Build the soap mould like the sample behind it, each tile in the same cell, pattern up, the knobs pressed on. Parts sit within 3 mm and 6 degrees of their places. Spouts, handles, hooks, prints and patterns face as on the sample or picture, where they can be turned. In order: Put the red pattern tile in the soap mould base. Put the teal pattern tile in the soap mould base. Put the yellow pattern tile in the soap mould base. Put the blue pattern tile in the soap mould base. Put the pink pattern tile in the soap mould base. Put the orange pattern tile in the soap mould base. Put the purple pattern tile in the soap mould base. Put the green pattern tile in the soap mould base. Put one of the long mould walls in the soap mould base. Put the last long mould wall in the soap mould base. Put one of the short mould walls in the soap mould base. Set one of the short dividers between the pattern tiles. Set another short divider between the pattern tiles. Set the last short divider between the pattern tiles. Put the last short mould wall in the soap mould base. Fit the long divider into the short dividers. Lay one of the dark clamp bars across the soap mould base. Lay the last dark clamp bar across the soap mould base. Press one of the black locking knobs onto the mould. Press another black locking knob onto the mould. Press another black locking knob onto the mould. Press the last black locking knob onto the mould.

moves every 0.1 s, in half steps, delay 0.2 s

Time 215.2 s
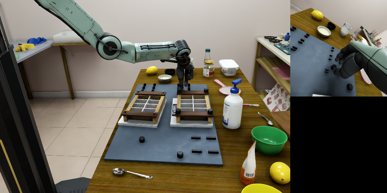C525 R542629552499600500536500593026t520534648i531579650m508578650r487548580e457556494

R500514500
R500528500
R500532500
R500526500
R498514499
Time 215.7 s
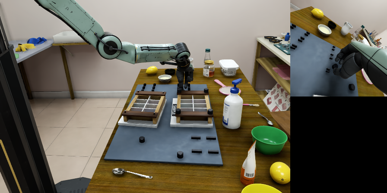C525 R542634552500600500536500593026t520534648i531579650m508578650r487548580e458555495

hold
hold
R500502500t500501500i500497499m500499500
Rt500505500i500494499m500496500
Ri500495500
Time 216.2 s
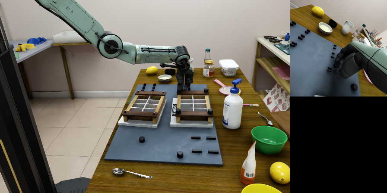C525 R542636552500600500536500593025t520534648i531578650m508578650r487548580e458555495

Ri500496500m500496500
R500500500t500503500i500496500m500495500
Rt500499500i500495500
Rt500501500i500501500m499500500
R500496500t501510497i499497499m500497498r500500498
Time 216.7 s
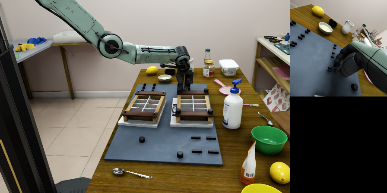C525 R542636552500600500536500593016t520537649i531572650m508572650r487548580e458554495

R500474500t502521493i499494497m500494496r500500496
R496450499t503525491i498489496m500490495
R481444493t502523492i498488496m499489495r500500496
R466446489r500500497
R448458484500500500500i498488496r500500497
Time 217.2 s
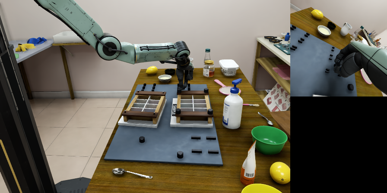C525 R540627552500600500536500593012t520541648i531572650m508573649r487548576e454558493

R428474476r500501497
R413486470r500501497
R405488468
R399488468r500501497
R397488468
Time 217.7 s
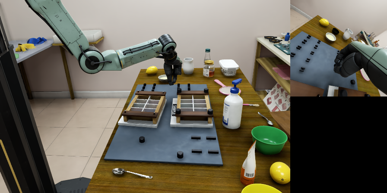C525 R521620545501600500536499593012t520541648i531572650m508572649r487549571e433570486

R397488466
R399488466r500501498
R401488467
R407488470
R420496476
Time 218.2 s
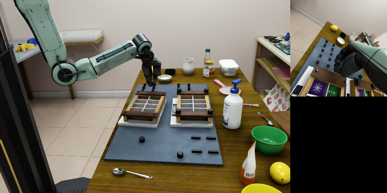C525 R493616536501600500536499593012t520541648i531572650m508572649r487551568e407576477

R450512484
R479524492
R496518499
hold
hold
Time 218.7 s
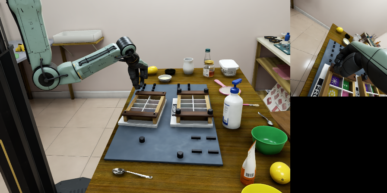C525 R481618532500600500536500593012t520541648i531572650m508572649r487551567e395577473

hold
R498502499
R498506499
R498508499
R498508499
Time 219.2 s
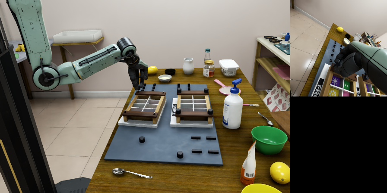C525 R481619532500600500536500593012t520541648i531572650m508572649r487551567e395577473

R500508500
R500508500
R500508500t501521493r500501500
R500508500
hold
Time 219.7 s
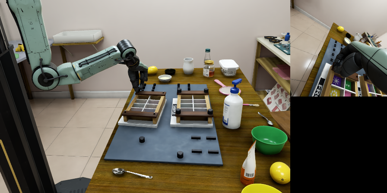C525 R481621532500600500536500593012t520541648i531572650m508573649r487551567e395577473

hold
hold
R500508500
R500514500
R500518500
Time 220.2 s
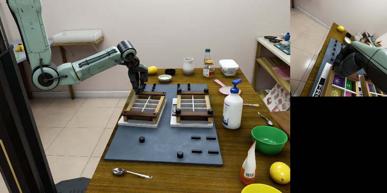C525 R481622532500600500536500593012t519541648i531571649m508572649r487552567e395577473

R500524500
R500528500t503523492
R500530500
R500528500
hold
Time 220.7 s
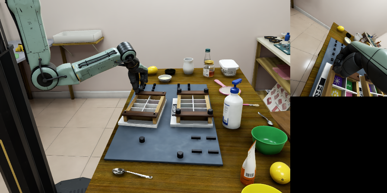C525 R481623532501600501536499593011t519541648i531570649m508572648r487552567e395576473

R500518500
R500508500
R500500500
R500494500
R500494500
R500494500
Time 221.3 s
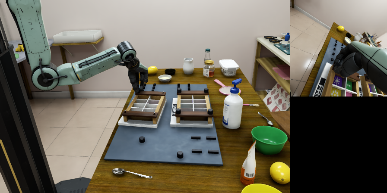C525 R481622532500600500536500593011t519541648i531571649m508572649r487552567e395577473

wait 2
R500496500t501511497i499495498m500494498
R500498500t500501500i500499500m500499500
Rt500499500i500501500m500501500
hold
R500500500t500500499i500501499m500501499
Ri500501500m500501500
Rt500497500i500504500m500504500
R500496500t500497500
R504476499500502500500m500502500
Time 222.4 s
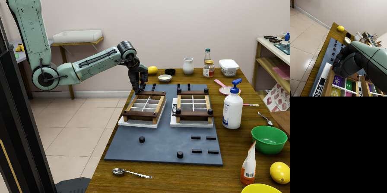C525 R481622532500600500536500593017t519538648i531573649m508575649r487552567e395577473

R515458500500504500500i500502500r500498504
R549468501500512500500r500499506
R586488503500520500500t501499500r500499506
R603500503499522502500m500501500r500499507
R607504502500524500500r500499506
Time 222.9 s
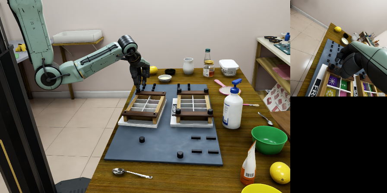C525 R489615532500600500542499591023t519535648i531577650m508577649r487550572e403576476

R607504502501524498500r500498505
R605502502499524498500
R605502504499524498500
R605504504501524498500
R607504502501524498500t500500501
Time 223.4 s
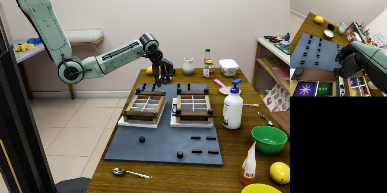C525 R518616533499600500561500579024t520534648i531578650m508578649r487548579e425573482

R605504502501524498500
R605504502499526498500
R605504504499526498500
R598508504501522498500
R586518503501520496500
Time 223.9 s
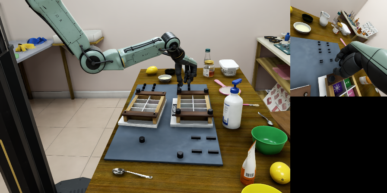C525 R547617534499600500578501563024t520534649i531578650m508578649r487548579e447563488

R556534501499514496500
R522548502
R504548501
R498538499501500498500
R498522499
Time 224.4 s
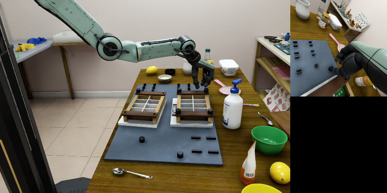C525 R563625534499600500585501553024t520534649i531578650m508578649r487548579e459555491

hold
hold
hold
R498516501
R498530501
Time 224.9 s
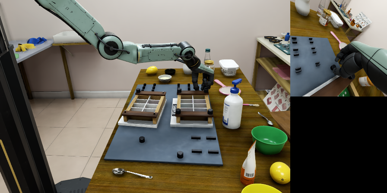C525 R563629534500600500585500553024t520534649i531578650m508578649r487548579e459555491

R500532500
R502524501
R500514500
hold
hold
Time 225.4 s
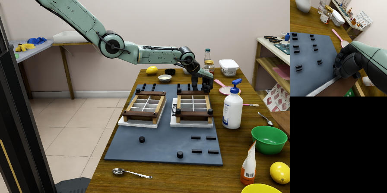C525 R563636535500600500585500553024t520534649i531578650m508578649r487548579e461553492

hold
R500502500t500505500i500498501m501498501
Rt500506500i500496501m501496501
Rt500506499i500495500
R500500500t500506500i500493500m500494500
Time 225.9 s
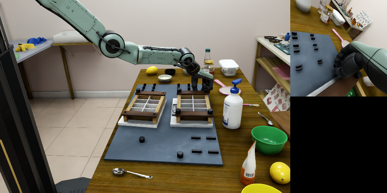C525 R563636534500600500585500553022t520537649i531577650m508578650r487548579e461553492

Rt500501500i500493500m500499500
Rt500505499i499497499m499497499
Rt501515495i498494497m499493497r500501497
R501498498t502524491i498492496m499489495r500500496
R500476500t502518494i499492497m500492496
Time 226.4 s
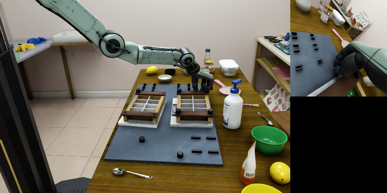C525 R563636535500600500585500553014t519539649i531571651m508574650r487548579e461553492

R498452499t502518494i498490497m500490496r500500497
R496434499r500500497
R488430497t502520493i498488496m499488495r500500497
R467444493t502523492i498487496m499487495r500501497
R445460489t502524491i498486495m499487494r500501497
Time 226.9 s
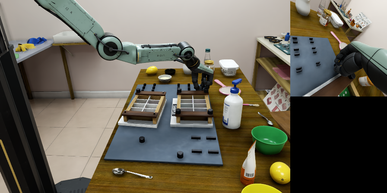C525 R562625534500600500585500553012t520542648i531572650m508574650r487549574e456557490

R427472486i497487495r500501497
R413478484r500501497
R403484482
R400486479
R400484479m500488495r500502499
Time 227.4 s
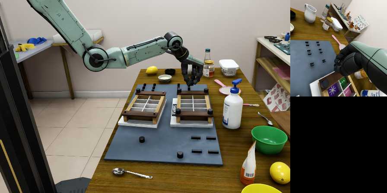C525 R544615531501600500585499553011t519542648i531571650m507573650r487550569e436569485

R400484479
R408492481
R423510485
R449524490
R478534496
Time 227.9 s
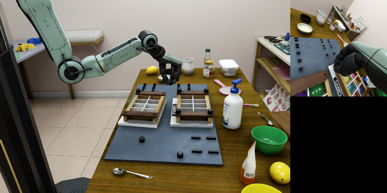C525 R518612525501600500585499552011t519542648i531571650m508573650r487552568e413575479

R496532501
hold
R500504500
hold
hold
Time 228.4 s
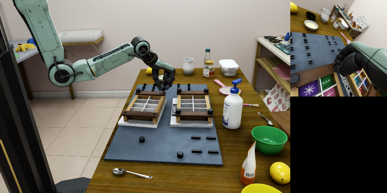C525 R513618524500600500585500553011t519542648i531571650m508573650r487552568e409576478

R500502500
R498504499
R498506499
R498508499
R500510500
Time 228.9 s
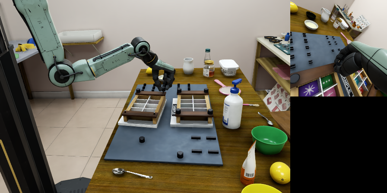C525 R513619524500600500585500553011t519542648i531571650m508573650r487552568e409576478

R499508502
R499506502
R500506500
hold
R500502500
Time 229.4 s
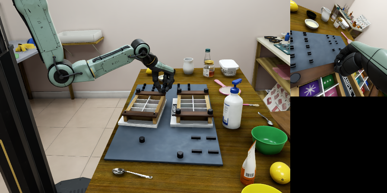C525 R513621524500600500585500553011t519542648i531571650m508573650r487552568e409576477

hold
hold
R500508500
R500516500
R500518500
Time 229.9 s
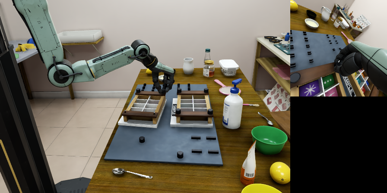C525 R513622524500600500585500553011t519542648i531571650m508573650r487552568e409576477

R500524500
R500528500
R498530499
hold
hold
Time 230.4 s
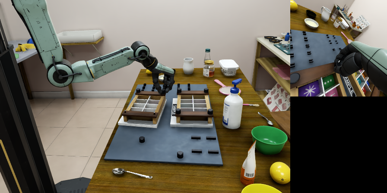C525 R513623524501600501585499553011t519541649i531570649m508572649r487552568e409576477

R498518499
R498508499
R498500499
R498492499
hold
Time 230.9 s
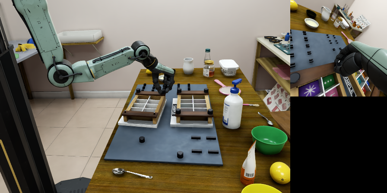C525 R513622524500600500585500553011t519541649i531570649m508572649r487552568e409576477

hold
Rt502519493i498491497m500491496
R500498500t501507498i499497499m500497499
Rt500499500i500501500m500501500
hold
Ri500501500m500501500
Rt500499500
Rt500497500i500503500m500503500
R498496499t500493500i500506500m500506500r500498503
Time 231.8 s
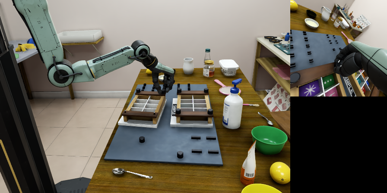C525 R513622524500600500585500553016t519539649i531573650m508575650r487552568e409576477

R498476499t500495500i500507500m500507500r500497507
R499454496i500504500m500503500r500497508
R504452470i500501500m500499500r500498508
R506464441500498500500
R507484415500496500500r500500503
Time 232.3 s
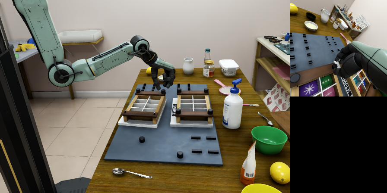C525 R513614522500600500585500553028t519533649i531579650m508580650r487549576e409576477

R507500398499496502500r500500502
R507508392499496502500
R507510392498496499500
R508510394498496499500
R508510394498494501500
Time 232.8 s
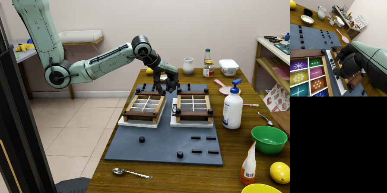C525 R515613495501600501583499556027t519533649i531579650m508579650r487548580e409576474

R509510392
R509510392500496500500
R509508392500496500500
R509508392498496501500
R508508394498496501500
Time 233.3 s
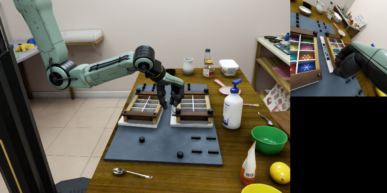C525 R517616465501600501580499560027t519533649i531579650m508579650r487548580e415575468

R508510394498496501500
R508508394498496499500
R506508394498496499500
R506508394498496501500
R507512398498496501500
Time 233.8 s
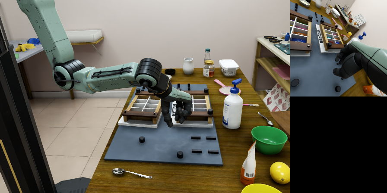C525 R519618436501600501577499563027t519533649i531579650m508579650r487548580e426571457

R506526425
R503542457498498499500
R500546484
R501538496
R499522502
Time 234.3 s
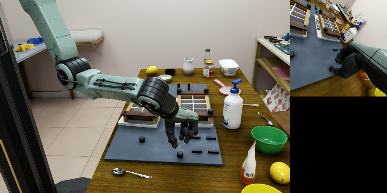C525 R520627418500600500576500565027t519533649i531579650m508579650r487548580e433567447

hold
R499500502500500500500
hold
R500502500
R500514500
R500526500
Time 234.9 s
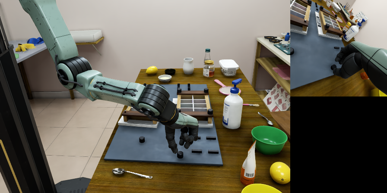C525 R520629418500600500576500565027t519533649i531579650m508579650r487548580e433567447

R502530501
R500526500
R500514500
hold
hold
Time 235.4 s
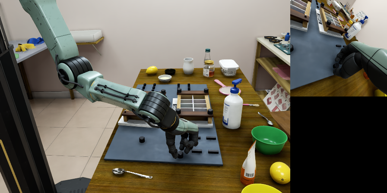C525 R520636418500600500576500565027t519533649i531579650m508579650r487548580e433566446

R500502500t500502500i500498500m501498500
Rt500506500i500495500m501495500
hold
Rt500505500i500495500m500495500
Rt500505500i500495500m500495500
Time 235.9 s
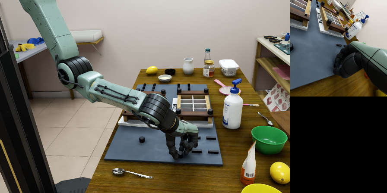C525 R521636418500600500576500565018t519537649i531575650m509575650r487548580e433566446

Rt501500500i500495500m500494500
Rt501505498i499498499m500498499
R500498500t502515495i499495498m499495497r500501497
R499478502t502526491i498491496m499492495r500500496
R499454504t502526491i498488496m499489495
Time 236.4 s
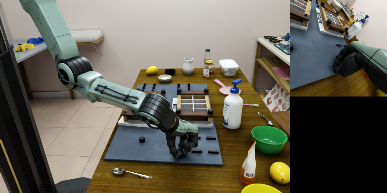C525 R521636418500600500576500565014t520539649i531572650m508572650r487548579e433566446

R493438517m499489495r500500497
R487436534r500500497
R477454560r500500497
R469474583r500500497
R464486594r500501497
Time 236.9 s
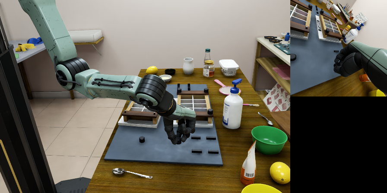C525 R518622426501600499576500565011t520541648i531572650m507572650r487548574e428570452

R464486594
R464486592t501523492r500501497
R464486592
R464486592
R465486590r500501498
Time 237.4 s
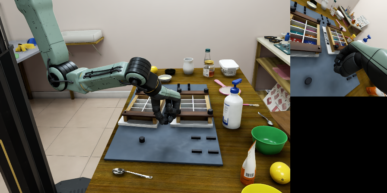C525 R508617451500600499576500565011t519541648i531572650m507572650r487550569e413575466

R469488583
R474492572
R484508543
R493522517
R497520503
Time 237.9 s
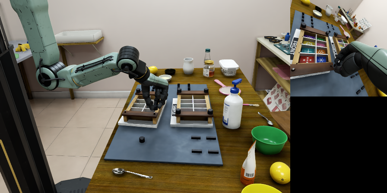C525 R500615471500600499576500565011t519542648i531572650m507572650r487551567e401577473

hold
hold
Ri498487495r500501500
hold
R499502502
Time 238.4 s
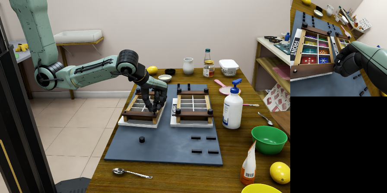C525 R500618472500600500576500565011t519542648i531572650m507572650r487551567e400577473

R499504502
R500506500
R500508500
R500508500
R500508500
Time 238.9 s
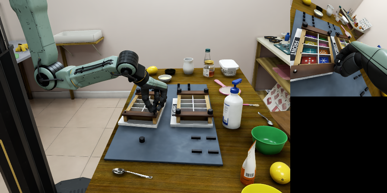C525 R500619472500600500576500565011t519542648i531571649m507572650r487552567e399577474

R500508500
R500506500
R500504500
hold
hold
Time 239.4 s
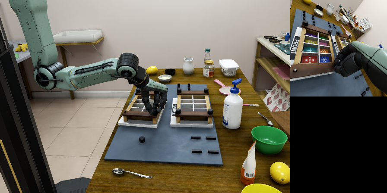C525 R500621472500600500576500565011t519542648i531571649m507572650r487552567e399577474

hold
R500508500
R500516500
R499518502
R499522502
R500526500
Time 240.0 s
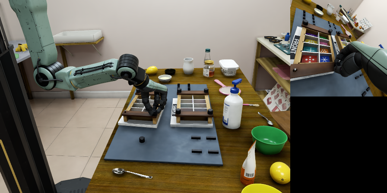C525 R500622472501600500576499565010t519541648i531570649m507571649r487552567e399576474

R500530500t503524491i498490497
hold
hold
R500516500
R500506500
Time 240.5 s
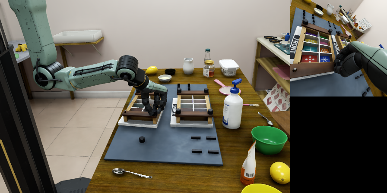C525 R500623472501600500576499565010t519541648i531569649m507571648r487552567e399577474

R500498500
R500492500
R500492500
hold
hold
